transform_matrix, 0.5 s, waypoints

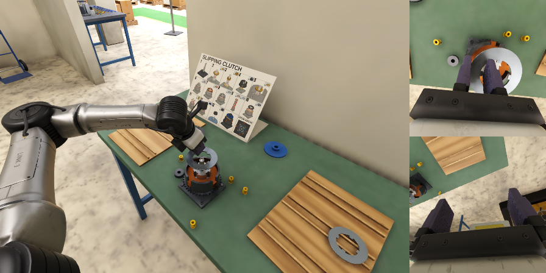R 534 1 437, 0 0 -100, 0 -100 0, 94. L 418 482 170, 41 10 -91, 24 -97 0, 23. Base. Camera 203 72 613, 39 65 -65, 86 -52 0
right matrix: 1.000 -0.001 0.000 0.534 -0.001 -1.000 0.000 0.001 0.000 0.000 -1.000 0.437; gripper: 0.094
left matrix: 0.879 0.242 0.410 0.418 0.220 -0.970 0.100 0.482 0.423 0.002 -0.906 0.170; gripper: 0.023
base: 0.000 0.000 0.000

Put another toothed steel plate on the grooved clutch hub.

right matrix: 1.000 0.000 0.000 0.534 0.000 -1.000 0.000 0.001 0.000 0.000 -1.000 0.437
left matrix: 0.881 0.235 0.411 0.417 0.214 -0.972 0.096 0.482 0.422 0.003 -0.907 0.135; gripper: 0.013
